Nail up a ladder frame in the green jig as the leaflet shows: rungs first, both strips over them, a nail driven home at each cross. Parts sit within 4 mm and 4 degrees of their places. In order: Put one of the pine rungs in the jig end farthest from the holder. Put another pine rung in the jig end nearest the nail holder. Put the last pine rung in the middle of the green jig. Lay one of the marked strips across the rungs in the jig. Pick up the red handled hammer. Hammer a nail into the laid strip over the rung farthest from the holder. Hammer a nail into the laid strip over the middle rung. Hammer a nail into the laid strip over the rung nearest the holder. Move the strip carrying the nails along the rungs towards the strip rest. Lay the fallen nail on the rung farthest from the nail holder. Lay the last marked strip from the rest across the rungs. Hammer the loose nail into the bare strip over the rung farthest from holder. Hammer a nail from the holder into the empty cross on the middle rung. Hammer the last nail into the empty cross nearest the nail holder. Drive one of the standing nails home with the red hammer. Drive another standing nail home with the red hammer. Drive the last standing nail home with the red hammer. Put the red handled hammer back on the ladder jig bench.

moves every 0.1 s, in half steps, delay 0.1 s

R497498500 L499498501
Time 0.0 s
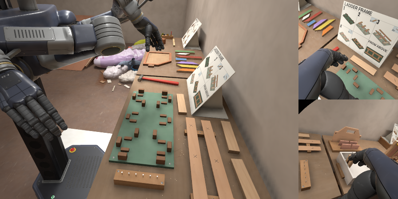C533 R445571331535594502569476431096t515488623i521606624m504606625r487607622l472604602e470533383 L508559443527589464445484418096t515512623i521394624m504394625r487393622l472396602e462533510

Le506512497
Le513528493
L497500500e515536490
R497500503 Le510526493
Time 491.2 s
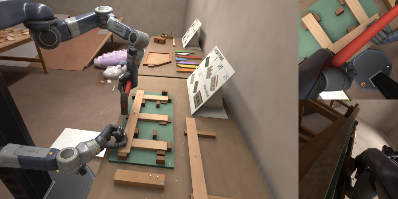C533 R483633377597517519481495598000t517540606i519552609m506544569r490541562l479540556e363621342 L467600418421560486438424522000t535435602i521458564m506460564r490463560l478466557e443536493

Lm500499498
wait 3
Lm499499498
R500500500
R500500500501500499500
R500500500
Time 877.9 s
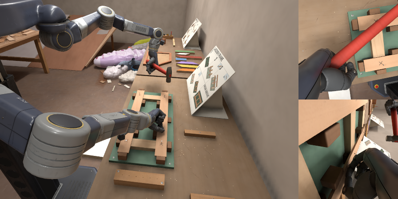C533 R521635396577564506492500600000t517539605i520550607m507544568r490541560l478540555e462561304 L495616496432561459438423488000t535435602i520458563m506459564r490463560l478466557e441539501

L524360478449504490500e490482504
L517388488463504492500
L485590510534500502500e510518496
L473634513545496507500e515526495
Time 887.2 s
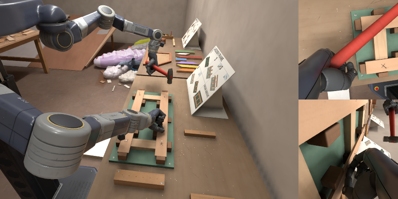C533 R521635396577564506492500600000t517539606i520550606m507544568r490541560l478540555e462561304 L496615496434561455437423488000t535435602i521459563m505459564r491463560l478466557e441538501

L515412484469498495500i500498498
L522364485456494491500r499493493e480482509
L489552506520504500500e510502493
L471642513547508506500e522526491
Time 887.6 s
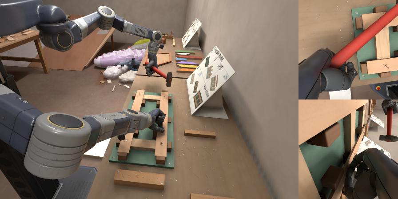C533 R521635396577564506492500600000t517539606i520550606m507544568r490541560l478540555e462561304 L496615495434560455437423488000t535435602i521458564m505460564r490463560l478466557e440538502

L504464490483500498500e494500503
L525348482449494493500m500499498e483480506
L500504500506500497500e506498497
L469652515552506506500e524526490
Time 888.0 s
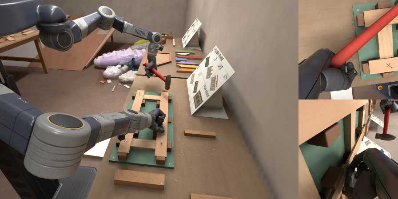C533 R521635396577564506492500600000t517539606i520550606m507544568r490541560l478540555e462561304 L495615496434560455438423489000t535435602i521457564m505460564r490463560l478466557e441538502

L494510497501502501500i500499497r499493492e500506500
L529340478445494491500e483478506
L504460496490500496500e497490500
L469652515552508506500e525528488
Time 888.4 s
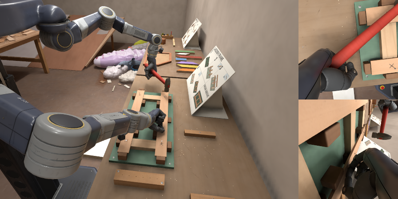C533 R521635396577564506492500600000t517539606i520550606m507544568r490541560l478540555e462561304 L495616496434560454438422488000t535435602i521457564m505460564r490463560l478466557e441538501

L487556502516504504500e508516497
L529344478446494490500e480480509
L511422494477496495500i499499497e492486503
L472636515548508505500e525524488
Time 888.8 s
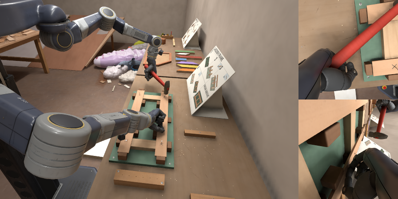C533 R521635396576564506492500600000t517539606i520550606m507544568r490541560l478540555e462561304 L495617496433560455439422487000t535435602i521458564m505460564r490463560l478466557e441538501

L479594505528506505500m500499499e515522495
L526366478450496491500i500499497e483484506
L532304478436492489500e483476506
L515388484463498490500e493492502
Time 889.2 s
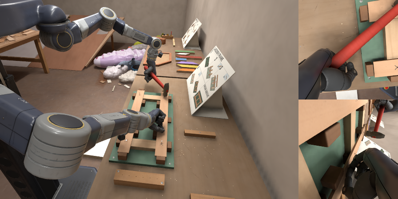C533 R521635396576564506492500600000t517539606i520550606m507544568r490541560l478540555e462561304 L495620496433560457439422486000t535435602i520457564m505460564r490463560l478466557e442539501

L500474494487500496500i501499496e501502499
Le504504498
hold
hold
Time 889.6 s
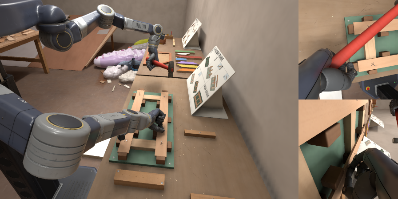C533 R521635396577564506492500600000t517539606i520550606m507544568r490541560l478540555e462561304 L497606494435555447437423497000t535435602i521458564m505460564r490463560l478466557e441537501

L497494497497502497500
L500498500497508494500m500499498
L503500503497514492500
L502500504497514492500
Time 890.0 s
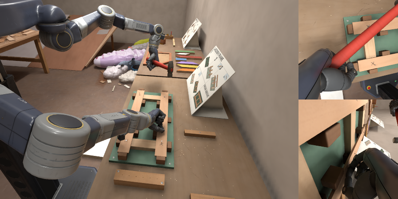C533 R521635396577564506492500600000t517539606i520550606m507544568r490541560l478540555e462561304 L497606494434555450436423500000t535435602i521458564m505460564r490463560l478466557e442537501

L500500506498512493500
hold
L499496499496502496500
L500496497
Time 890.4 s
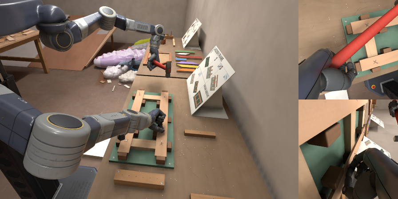C533 R521635396577564506492500600000t517539606i520550606m507544568r490541560l478540555e462561304 L497607496431557455435425504000t535435602i521458564m505460564r490463560l478466557e443539500

hold
L499498499
L487576507526496502500
L468700522568488513500i500500496e515534495
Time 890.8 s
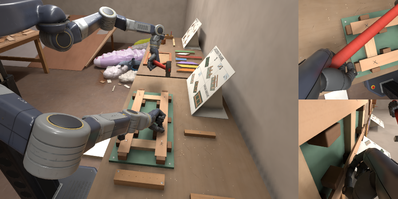C533 R521635396577564506492500600000t517539606i520550606m507544568r490541560l478540555e462561304 L498609496432558456434425502000t535435602i521458564m505460564r490463560l478466557e443539500

L472662518553490512500e521530490
L508442491480504492500e493488504
L522344483450510486500i500498497e482470507
L497502500504500498500e503498497
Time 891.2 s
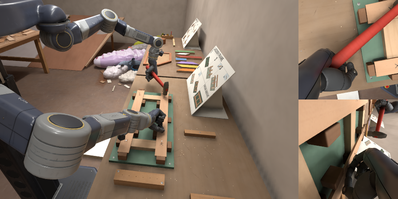C533 R521635396577564506492500600000t517539606i520550606m507544568r490541560l478540555e462561304 L496620498431561461437423491000t535435602i521459563m505460564r490463560l478466557e444542500

L469664518555490511500l500493490e525536488
L490538502510498504500i500498498e501512499
L528336480445510486500e479472508
L511420491477504492500t499499499e490486504
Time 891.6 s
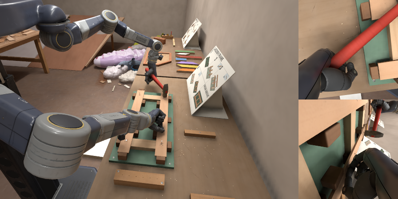C533 R521635396576564506492500600000t517539606i520550606m507544568r490541560l478540555e462561304 L495625499430562464438423487000t535435602i521458564m505459564r490463560l478466557e444543500

L473636513547492509500e521530490
L476614510534494511500e517526491
L519394485463508490500i501498497e489482506
L519358485457508487500e486472509
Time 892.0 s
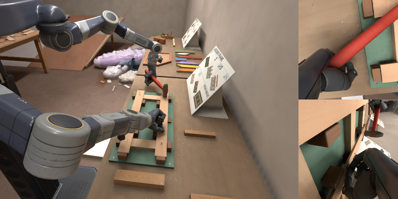C533 R521635396576564506492500600000t517539606i520550606m507544568r490541560l478540555e462561304 L494630499430563466439423483000t535435602i520458563m505460564r490463560l478466557e445544499

L489546503518498501500e507508496
L469656515551490513500e528538488
L501492496494502500500e500506500
L526334481445510486500i500498498e480474509
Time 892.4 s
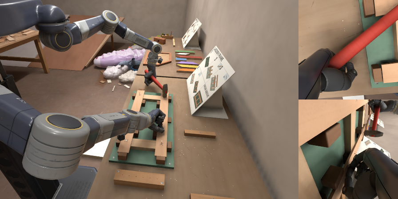C533 R521635396577564506492500600000t517539606i520550606m507544568r490541560l478540555e462561304 L493634499430564469440423479000t534435602i521458563m505460564r490464560l478466558e446543499

L504458496490502496500e499488499
L471656516554490510500e525534488
L483578506524496507500e511522497
L524356481452508487500e483474509
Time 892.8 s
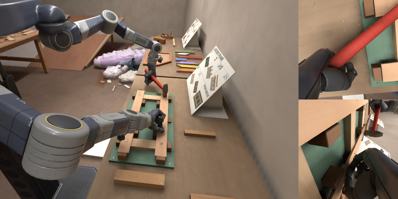C533 R521635396577564506492500600000t517539606i520551606m507544568r490541560l478540555e462561304 L493635499430564470440423478000t534436602i521457563m505460564r490464560l478466558e445543499

L517386488466506489500i499500497r499493493e490476504
L483594509534496505500i499500496e515524493
L472640512544492512500e525536491
L510442490477504495500e496490502
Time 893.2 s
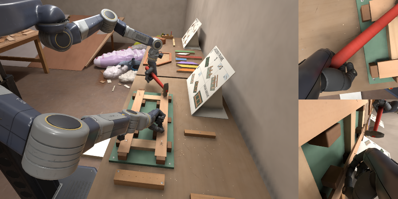C533 R521635396577564506492500600000t517539606i520551606m507544568r490541560l478540555e462561304 L493633499430564469440423479000t534435602i520458563m505460564r490463560l478466557e445542500

L522342483449510487500e485472507
L499502499504500498500e501502499
L471662516554492513500e528538485
L492536500510500504500e506512497
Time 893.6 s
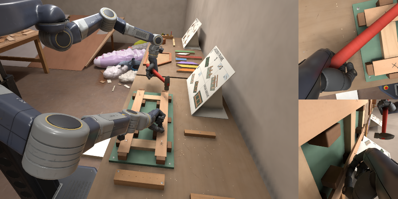C533 R521635396577564506492500600000t517539606i520551607m507544568r490541560l478540555e462561304 L494629499430563467439423482000t534435602i520458564m505460564r490463560l478466557e444541500

L528336480446510484500i501499497e479472510
L510420493477504492500e490484504
L473634513547492509500l499493491e525528488
L478612509534494511500r500493493
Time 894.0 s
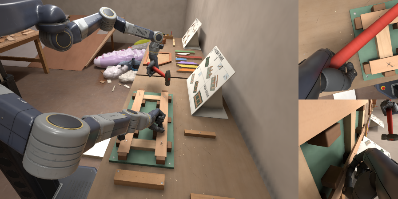C533 R521635396577564506492500600000t517539606i520551607m507544568r490541560l478540555e462561304 L495624498431563464437424487000t534435602i521458563m505460564r490463560l478466557e443540500

L518392484462508491500e489484506
L519358485456508488500e483470506
L490546502518498501500l500493490e504508496
L472656515550492512500e524536487
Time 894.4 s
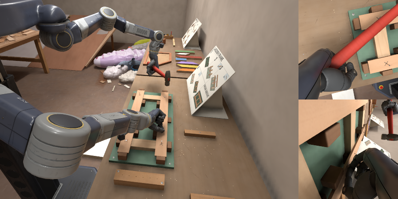C533 R521635396577564506492500600000t517539606i520551607m507544568r490541560l478540555e462561304 L496619498432562461436424492000t534435602i521459563m505460564r491463560l478466558e443539500

L501492496493502499500r499493492e500504500
L526332481445510486500e480472509
L504458496491502495500e496488502
L471656516555490511500e528532485
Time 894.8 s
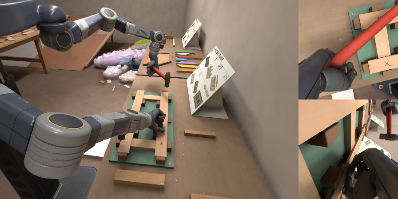C533 R521635396577564506492500600000t517539606i520550606m507544568r490541560l478540555e462561304 L497616497432561459435424495000t534435602i521458563m505460564r490463560l478466557e443540500

L485578505523496508500e513520493
L525356480449510487500i500498498e485476507
L515384487466506489500r499493493
L482594507534494505500i499499497
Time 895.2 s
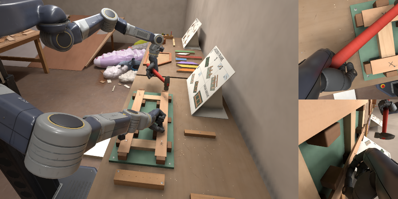C533 R521635396577564506492500600000t517539606i520550606m507544568r490541560l478540555e462561304 L497616497432561459435424495000t534435602i521458564m505460564r490463560l478466557e444541500

L473640513544492512500e521536490
L510442490479506493500e494488503
L524342484450510486500e482466507
L497502500504500498500e504502498
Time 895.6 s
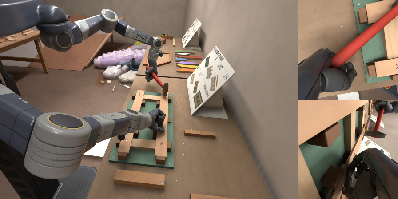C533 R521635396576564506492500600000t517539605i520550606m507544568r490541560l478540555e462561304 L496621498431562462436423491000t534435602i520457564m505460564r490463560l478466557e444542500

L469662515554490513500m501499498e531538485
L492536500509498503500i501499497e507512498
L528336480445510486500e482470507
L511420491479504493500
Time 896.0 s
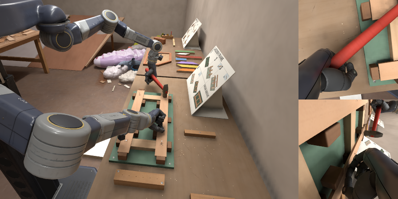C533 R521635396576564506492500600000t517539605i520550606m507544568r490541560l478540555e462561304 L495626499431562464438423487000t534435602i521457564m506460564r490463560l478466557e445543500

L475634512547492509500m499499498e521532490
L476614510534494511500e517528491
L518394484462508491500e489484506
L529300478436512483500m500499499e483466506
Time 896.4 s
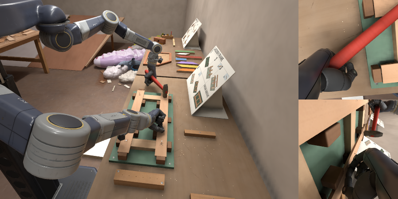C533 R521635396576564506492500600000t517539606i520550606m507544568r490541560l478540555e462561304 L494630499430563466439423482000t534435602i521458564m505459564r490463560l478466557e446543499

L517370483457508484500
L501462493
hold
Lm500499498
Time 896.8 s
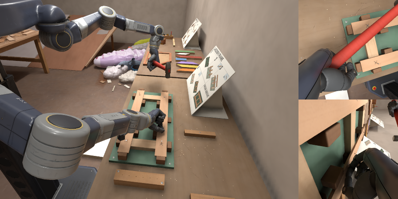C533 R521635396577564506492500600000t517539606i520551606m507544568r490541560l478540555e462561304 L498608496432558455433425504000t534435602i521458564m505460564r490463560l478466557e443538500

Lr499493492
L497496497
L485578507524496504500
L464708523565488515500e521544492
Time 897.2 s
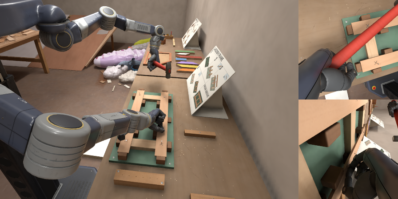C533 R521635396577564506492500600000t517539606i520551606m507544568r490541560l478540555e462561304 L498610496432559456434425502000t534435602i521458564m505460564r490463560l478466557e443539500

L472652515543492510500i499499496
L511424488470504491500
L521352484453508486500e479470508
L493526502511500497500e506498497
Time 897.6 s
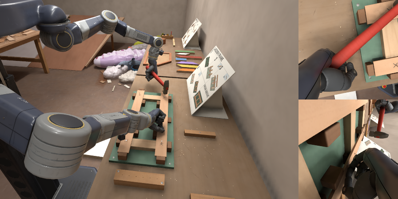C533 R521635396577564506492500600000t517539606i520550606m507544568r490541560l478540555e462561304 L496620498431560459436423494000t534435602i520458563m505459564r490463560l478466557e444543500

L469662515553492512500e525536488
L494516497501500501500i501498497e501512501
L528334480445508486500e483476509
L508438494484502493500r500493492e494488503
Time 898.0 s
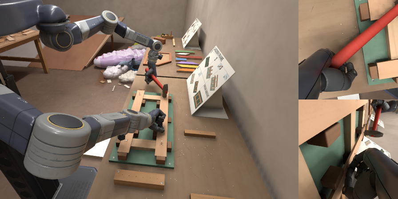C533 R521635396576564506492500600000t517539605i520550606m507544568r490541560l478540555e462561304 L495625498431561461437423490000t534435602i520458564m505459564r490463560l478466557e444544500

L472648515551492510500i500499497e522532488
L479598508530496509500e518524493
L522374483456508488500m500500498e490476504
L518370487459508488500r499493493l500493490e486476506
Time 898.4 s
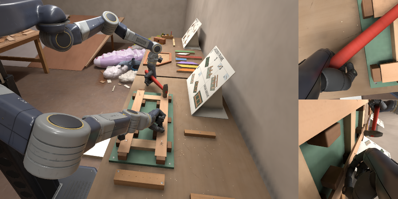C533 R521635396577564506492500600000t517539606i520550606m507544568r490541560l478540555e462561304 L494630499430562464439422485000t534435602i521458564m505459564r491463560l478466557e445544499

L485572505526498502500e510516496
L469652512548492513500
L505468491487502496500
L528336482447508486500e482472507
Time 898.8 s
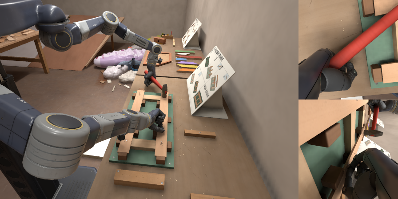C533 R521635396577564506492500600000t517539606i520550606m507544568r490541560l478540555e462561304 L493634499430563466439423482000t534435602i520458563m506460564r490463560l478466558e446545499

L501478499497502497500m499499498e503492497
L469660515554492513500e525534485
L486558503514498505500m500498499e510516496
L528344480446508484500e486474509
